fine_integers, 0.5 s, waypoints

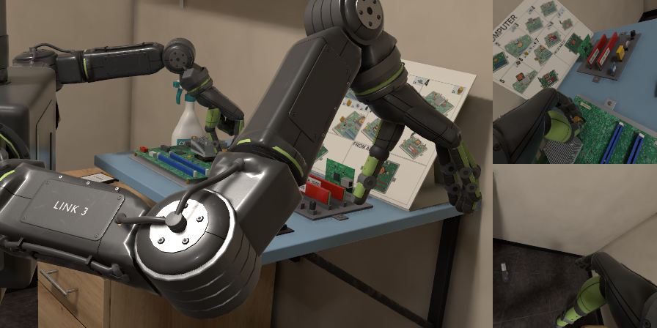R 538 -241 994, 0 0 -100, 100 0 0, 96, tips 15 -12 123, 21 106 124, 4 106 125, -13 107 122, -28 104 102. L 405 505 832, -1 -1 -100, -100 0 1, 3, tips 19 -38 123, 23 -58 126, 5 -55 124, -10 -43 56, -22 -42 51. Base. Camera 232 -997 1253, 14 95 -28, 99 -13 7
53775,-24060,99383,-22209,-22214,31,9600,1496,-1204,12306,2111,10564,12424,395,10632,12532,-1254,10668,12163,-2815,10436,10223,40547,50508,83204,22138,-22132,-6,325,1934,-3808,12325,2314,-5809,12567,499,-5458,12378,-1011,-4310,5571,-2175,-4169,5101,0,0,0

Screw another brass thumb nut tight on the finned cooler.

53782,-24085,99381,-22205,-22210,28,9600,1492,-1200,12307,2112,10562,12425,393,10631,12533,-1256,10666,12164,-2816,10434,10224,40583,50322,83276,18635,-25147,11,0,1114,-5994,11422,2061,-4311,11978,513,-4788,12007,-1020,-4363,5535,-2108,-4080,5188,2,1,0
